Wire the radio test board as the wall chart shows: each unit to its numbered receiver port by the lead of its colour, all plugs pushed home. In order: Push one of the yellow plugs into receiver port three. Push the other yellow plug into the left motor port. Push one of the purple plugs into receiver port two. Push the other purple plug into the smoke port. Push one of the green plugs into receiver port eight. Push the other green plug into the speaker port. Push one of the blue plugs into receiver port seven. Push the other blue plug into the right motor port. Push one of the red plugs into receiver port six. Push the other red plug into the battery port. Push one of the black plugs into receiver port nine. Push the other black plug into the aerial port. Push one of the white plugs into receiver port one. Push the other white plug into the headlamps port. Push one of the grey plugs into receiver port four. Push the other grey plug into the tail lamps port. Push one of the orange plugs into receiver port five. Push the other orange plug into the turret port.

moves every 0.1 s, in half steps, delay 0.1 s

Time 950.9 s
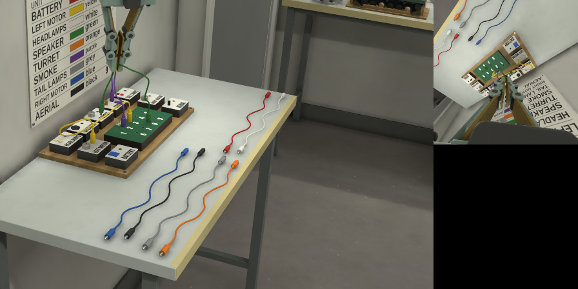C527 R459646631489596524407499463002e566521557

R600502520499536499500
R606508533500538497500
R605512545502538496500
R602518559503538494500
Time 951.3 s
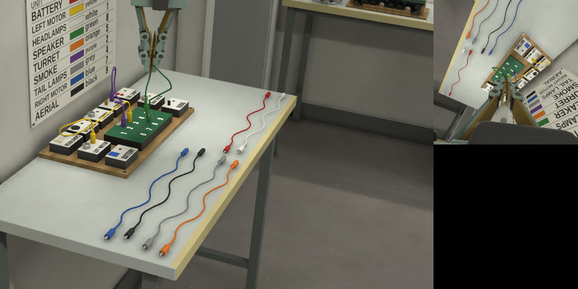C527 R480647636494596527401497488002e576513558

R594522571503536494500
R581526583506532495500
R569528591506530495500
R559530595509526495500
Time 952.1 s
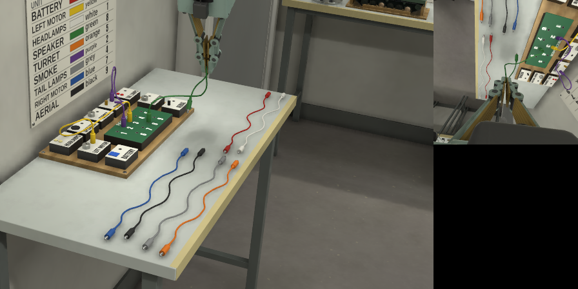C527 R508658669509594532403500526001e579520575

R523530561514510495500
R514530542514506498500
R507528523513502496500
R497528500514498495500
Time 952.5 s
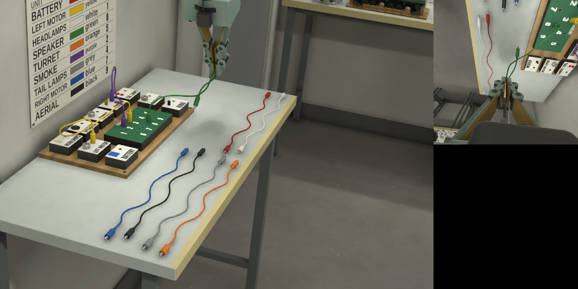C527 R513664681513592538406500533001e577526582

R488534481516498494500
R482538465519500494500
R478544458519500494500
R477550451520500492500
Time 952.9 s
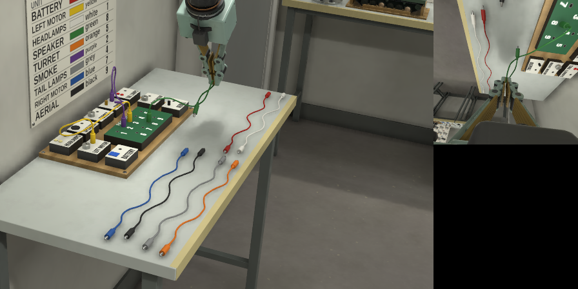C527 R511672677516586549406499533001e570529577

R477556451522500491500
R477558454523500490500
R479560459523500490500
R483558464522500491500
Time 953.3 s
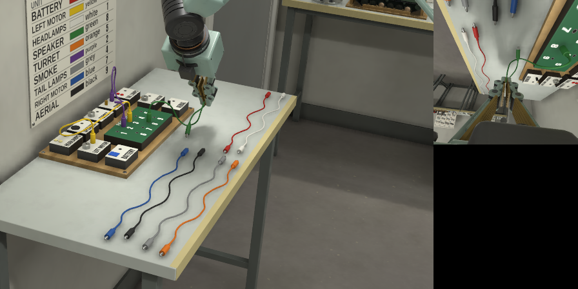C527 R506684668521576561406500533001e557537570

R486552472519500494500
R491542481514500495500
R494530487510500496500
R498520491509500498500
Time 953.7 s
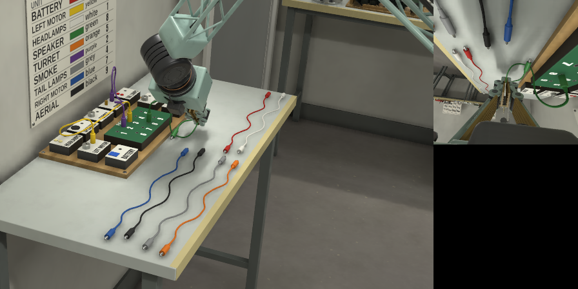C527 R504694662524567570406500533001e547546567

R497510494506500497520
hold
R499502499500500500500
hold
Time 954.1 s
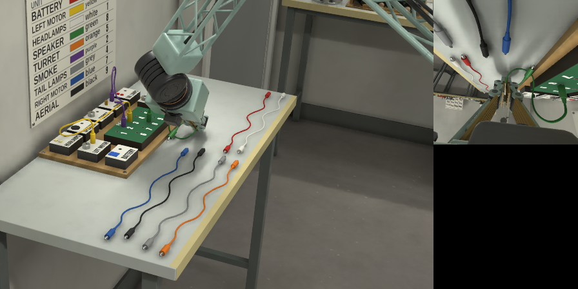C527 R504696661525564573406500533005e546548566

hold
hold
hold
hold
R503500500487500504500
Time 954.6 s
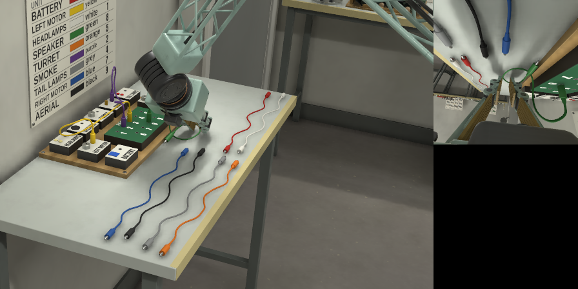C527 R504696661525564572406500533022e546548566

R504498499473500509500
R506496497461500514500
R505498493455500516500
R503500494454500518500
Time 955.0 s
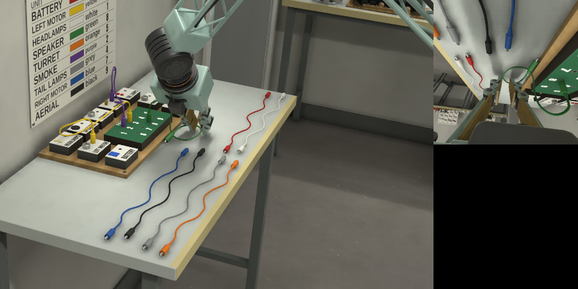C527 R505696660520580556406501533022e555541571

R502500496454500518500
R500502497455500516500
R501502499455500516500
R499504501455500519500
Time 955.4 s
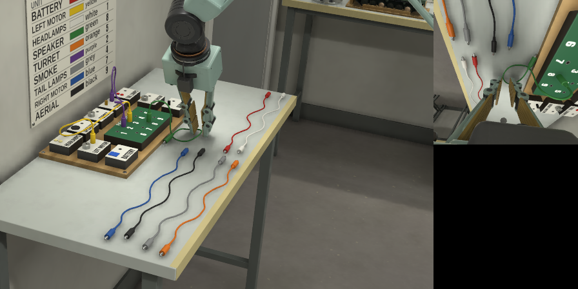C527 R505697659512595530406501533022e564537581

R500506503455500519500
R501506504460500515500
R500506506468500513500
R504506510481502509500
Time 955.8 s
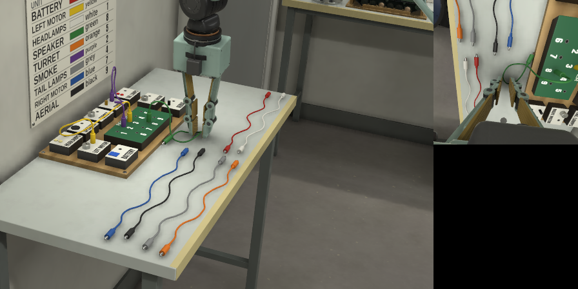C527 R505698660502600504406501533022e571541592

R506504516491506505500
R514504525497510503500
R521504538499514501500
R528504545499514501500
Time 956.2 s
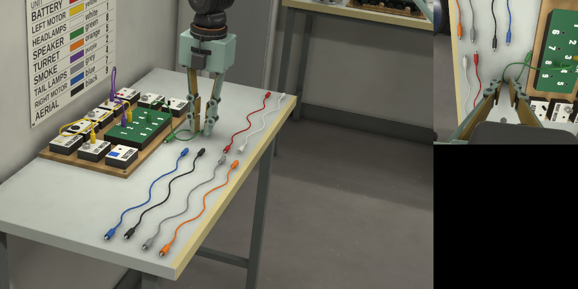C527 R507697664500600501407500538022e573542595

R531504552499514501500
R533504554500514500500
R533504557501516499500
R533504554501516499500
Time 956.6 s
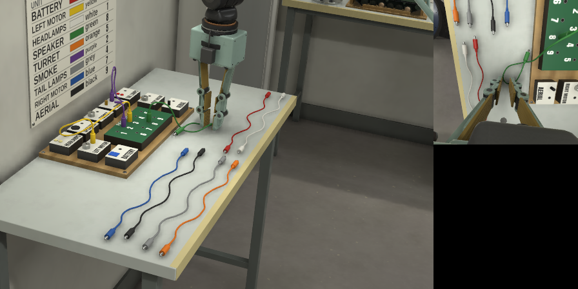C527 R514697676499600500413500548022e578545603

R530504554501514499500
R529504550500512500500
R525504545501512499500
R521504541501510499500
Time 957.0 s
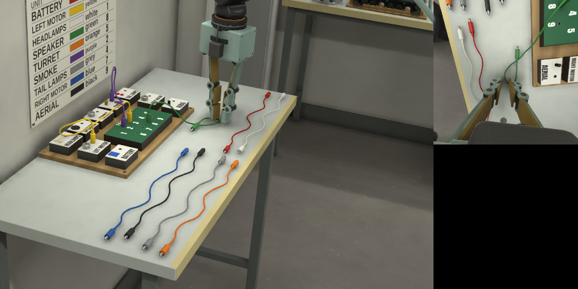C527 R519697686499600500418500557022e581549609

R517504533501510499500
R512504525501508499500
R508504515
R504504510
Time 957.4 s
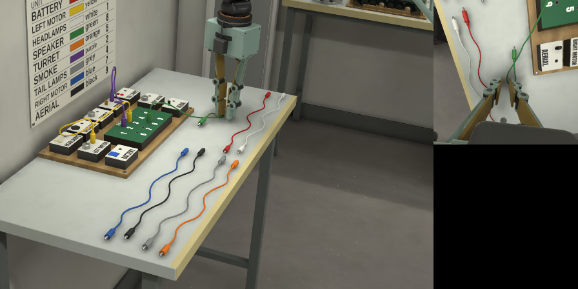C527 R522698692500600500420500561021e583551612

hold
hold
hold
hold
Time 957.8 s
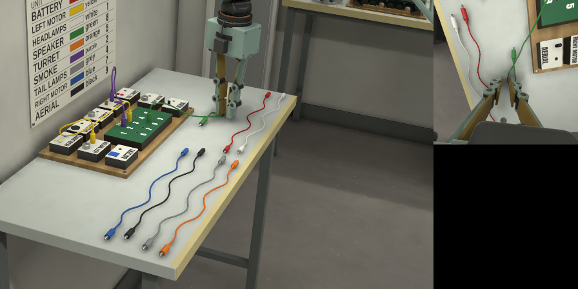C527 R522698692500600500420500561021e583551612

hold
hold
hold
R501496501
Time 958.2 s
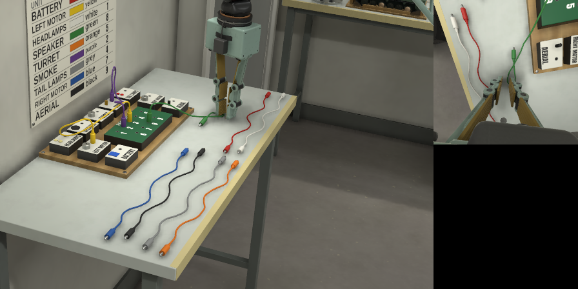C527 R522698692500600500420500561021e583551612

R500484500
R499468499501504499500
R496456496503508497500
R495452494503514497500
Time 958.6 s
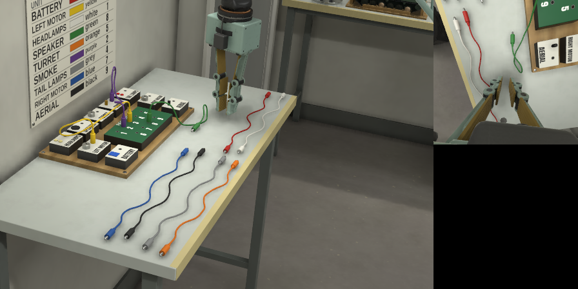C527 R522692692500600502422499563022e583548610

R493454493503516497500
R493462493503516494500
R492470494503514494500
R494484497502510496500
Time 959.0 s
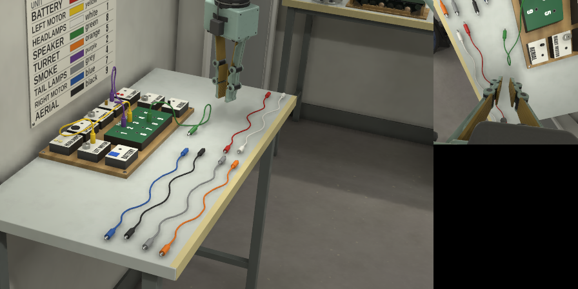C527 R520683691503600504430499571022e583543606

R499490499500506500500
R500496500500504500500
hold
hold
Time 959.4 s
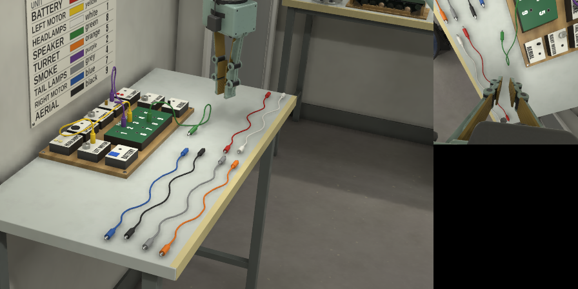C527 R520682690504600504432499574022e583543605

hold
R493490493500506500500
R489482485501516499500
R487482482503532497500
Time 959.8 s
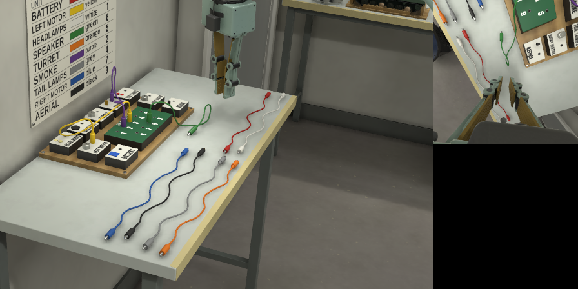C527 R519680689504600504436499577022e582542604

R487490482502548496500
R487496482500560494500
R487496485502566493500
R488498487500568492500
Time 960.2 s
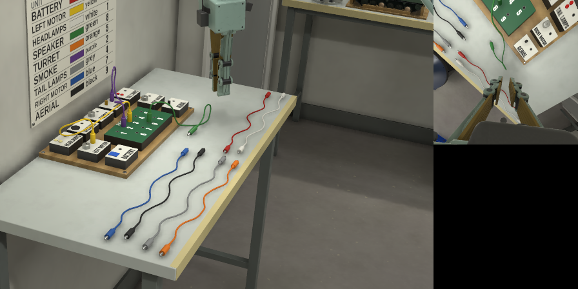C527 R516678686508600503467500594022e580543603

R488500487500570492500
R488502487499570493500
R488500487499570493500
R489502488496570493500
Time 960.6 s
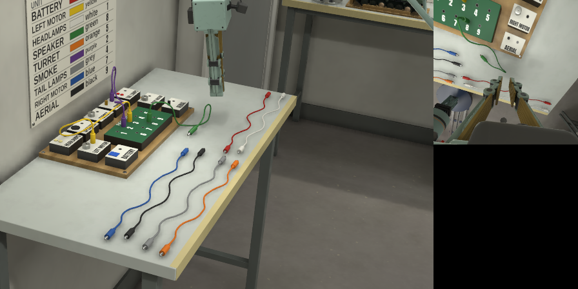C527 R514678683514599497525499597022e574549604

R491502487496570493500
R492502488495570494500
R491504487495572494500
R491504490493572495500
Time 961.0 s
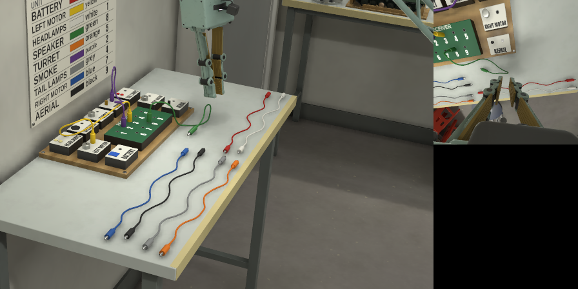C527 R512678680515598487570499571022e573556608

R491504490492572497500
R493504490490572498500
R495504488492572500500
R496504487492572500500
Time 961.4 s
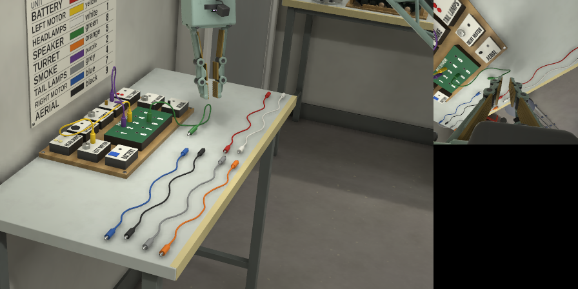C527 R510679678509597477595499532022e574559611

R494504487491572502500
R494504487491572502500
R496504487493570504500
R496506487493564504500
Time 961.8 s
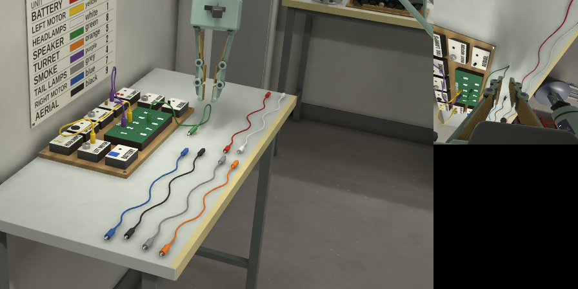C527 R509680675493595471596499473022e581554613

R496504487494556505500
R498506489496544504500
R496508490498532504500
R496510493500516503500
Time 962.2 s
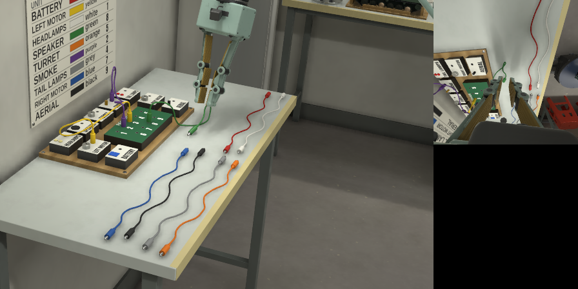C527 R508682672482594472583499445022e585549612

R499510496
hold
hold
R499500501500500500500
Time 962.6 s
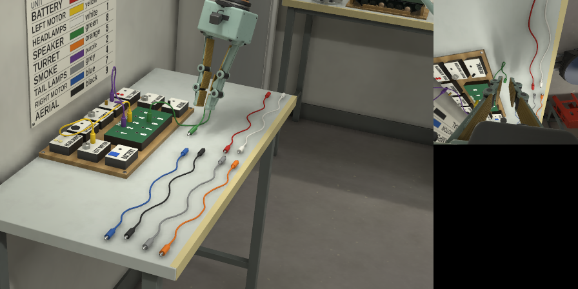C527 R508683671480594472581500441022e586547611

hold
hold
hold
R493504490493502507500
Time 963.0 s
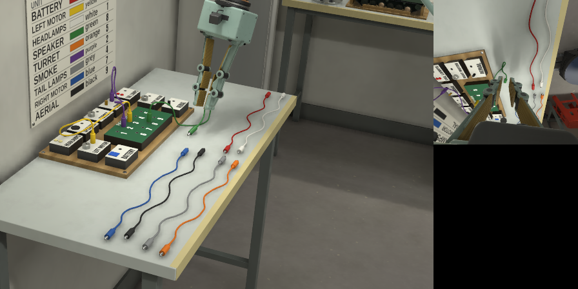C527 R507683672480594472581500441022e586547611

R488512481482504513500
R484530474475504520500
R480544472471504524500
R483548478472504523500
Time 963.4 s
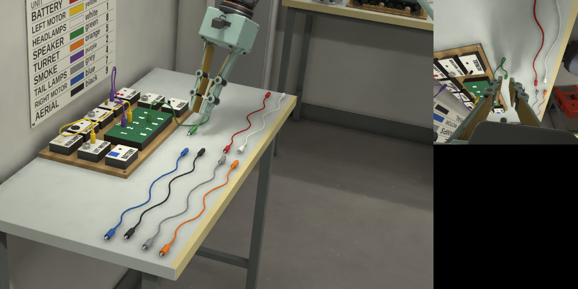C527 R505687667471588462579500439022e587551615

R491546487478502517500
R496536493488502511500
R500528500
R500514500
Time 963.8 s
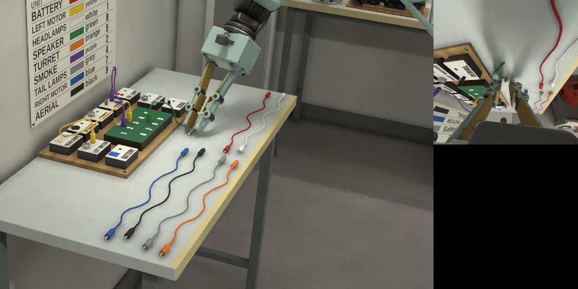C527 R503696665462579452578500438022e587562623

R500504500499500501500
hold
R500504500500500500490
R500504500501500499490
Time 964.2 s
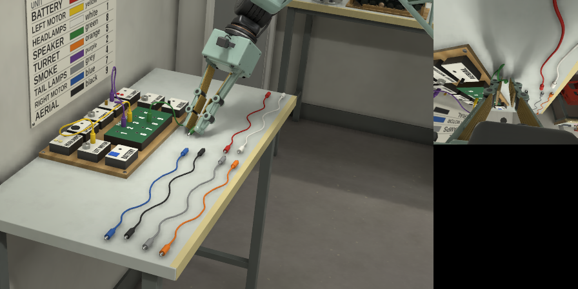C527 R503697665461578451578500438021e588564624

R500504500501500499490
R500502497500500500487
hold
hold
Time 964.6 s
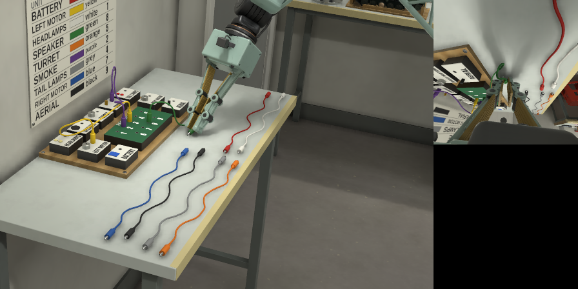C527 R503697665461578452578500438010e588564624

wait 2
R500478500
R499452499
R490420498501498499500
R475406496503492497500
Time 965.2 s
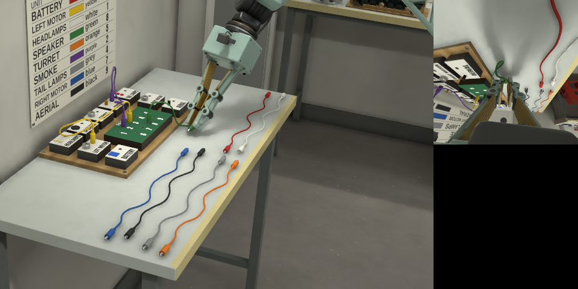C527 R502691665461579452578500438010e589558621

R451404493509474492500
R431414492515458489500
R418438488520444487500
R420456486525434488500
